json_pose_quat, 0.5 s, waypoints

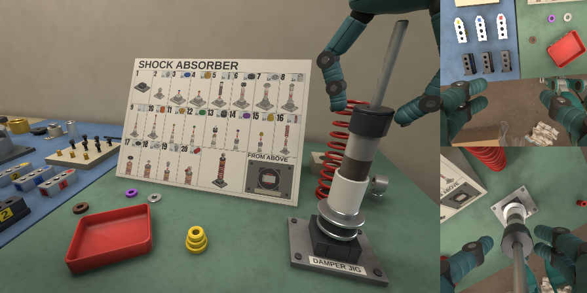R 466 -39 227, 1 -1 -100, -37 -93 0, 46, tips 0 -32 146, 12 31 146, -12 31 147. L 316 464 308, 0 0 -100, 0 -100 0, 60, tips 0 39 145, 12 -38 146, -12 -38 146. Base. Head 22 25. Camera 193 34 278, 84 34 -42, 37 -93 0
{"right": {"position": [0.466, -0.039, 0.227], "rotation": [0.003, 0.982, -0.191, 0.004], "gripper": 0.046, "thumb": [0.000, -0.032, 0.146], "index": [0.012, 0.031, 0.146], "middle": [-0.012, 0.031, 0.147]}, "left": {"position": [0.316, 0.464, 0.308], "rotation": [0.001, -1.000, 0.001, 0.000], "gripper": 0.060, "thumb": [0.000, 0.039, 0.145], "index": [0.012, -0.038, 0.146], "middle": [-0.012, -0.038, 0.146]}, "base": [0.000, 0.000, 0.000], "head": [0.380, 0.431]}

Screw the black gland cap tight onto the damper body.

{"right": {"position": [0.462, -0.036, 0.227], "rotation": [0.006, 0.945, 0.327, 0.002], "gripper": 0.047}}
